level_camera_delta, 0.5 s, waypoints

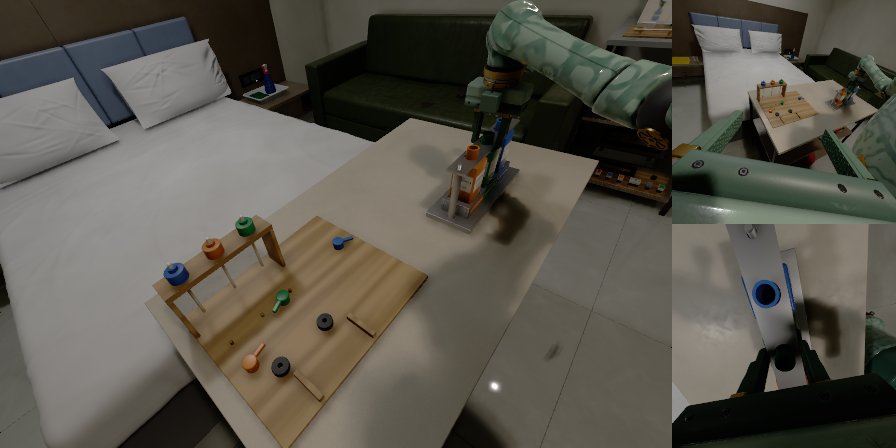R 298 356 629, 0 100 0, 73 0 -68, 42. L -18 84 -228, -25 35 90, 97 6 25, 110. Base. Camera 509, -8 67 74, 99 12 0

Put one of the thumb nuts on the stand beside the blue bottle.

R500484499500500500510 L500500500 B500500500
